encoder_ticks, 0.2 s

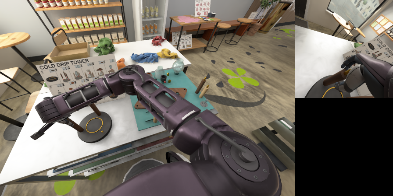R joints 85 -4 -95 89 50 -71 72, 469 204 958, 0 0 -100, 87 48 0, 40, tips 12 13 104, 20 65 105, 6 66 105, -8 33 55, -18 33 50. Torso joints 679. Base. Head -28 52. Camera 118 -35 1393, 55 -29 -78, -46 -89 0
3020,2008,962,3065,2619,1243,2867,40,12,13,104,20,65,105,6,66,105,-8,33,55,-18,33,50,679,0,0,2048,1734,2635

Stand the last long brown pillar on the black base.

3039,2011,981,3073,2641,1228,2858,40,12,13,104,20,66,105,6,66,105,-8,33,56,-18,33,50,679,0,0,2048,1735,2635
